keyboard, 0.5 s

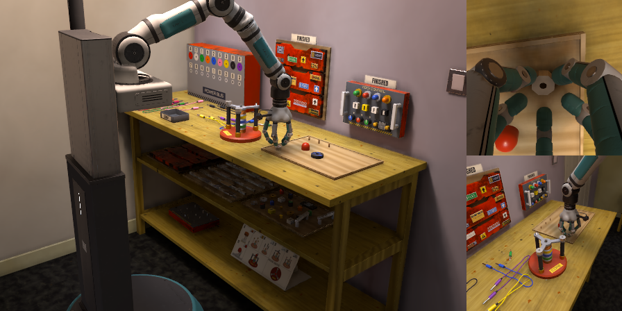R 193 659 1964, 0 100 0, 40 0 92, 38, tips 0 -27 147, 25 -9 146, 16 22 146, -16 22 146, -26 -8 147. Base. Camera 704, 0 35 94, 100 -1 0

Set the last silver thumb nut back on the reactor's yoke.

> f16 x1
